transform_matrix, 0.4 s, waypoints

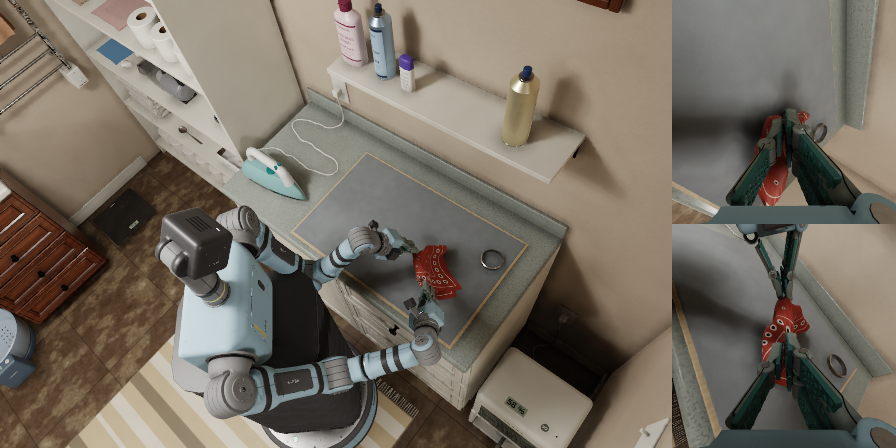R 502 85 972, 12 87 -48, 85 15 50, 3. L 476 227 969, 56 21 -80, 73 32 60, 2. Camera 453 -453 2319, -12 51 -85, 98 -6 -18
right matrix: -0.505 0.854 0.123 0.502 0.470 0.152 0.869 0.085 0.724 0.497 -0.479 0.972; gripper: 0.003
left matrix: -0.381 0.733 0.563 0.476 0.924 0.320 0.209 0.227 -0.027 0.600 -0.799 0.969; gripper: 0.002

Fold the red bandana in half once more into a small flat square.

right matrix: -0.485 0.869 0.094 0.492 0.458 0.161 0.874 0.084 0.745 0.467 -0.476 0.960; gripper: 0.006
left matrix: -0.378 0.748 0.545 0.468 0.925 0.326 0.194 0.225 -0.033 0.578 -0.816 0.957; gripper: 0.005
